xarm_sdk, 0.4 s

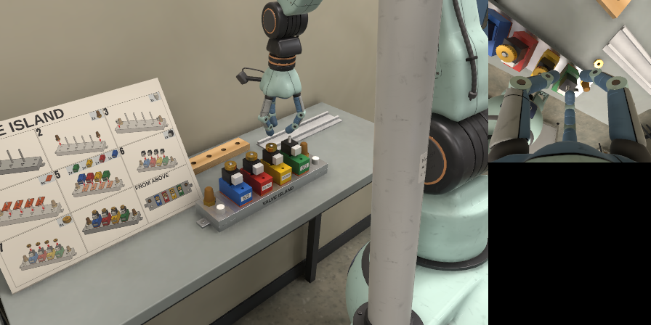R 386 -44 135, 3 2 -100, 12 -99 -2, 36, tips 0 -26 146, 23 13 146, -22 13 146. Base. Camera -241 555 586, 66 -52 -54, -63 -77 -3
arm.set_servo_cartesian([385.6, -43.9, 134.8, -178.8, -1.9, 6.8])
arm.set_gripper_position(217)
arm.move_thumb(0.0, -26.1, 146.3)
arm.move_index(23.0, 13.1, 146.3)
arm.move_middle(-22.0, 13.3, 146.3)
base.move(0.0, 0.0, 0.0)

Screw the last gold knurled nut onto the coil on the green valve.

arm.set_servo_cartesian([403.5, -74.7, 129.0, -181.3, -3.1, 55.8])
arm.move_thumb(0.0, -26.9, 146.5)
arm.move_index(22.9, 13.1, 146.3)
arm.move_middle(-21.6, 14.2, 146.0)
base.move(0.1, -0.2, 0.0)
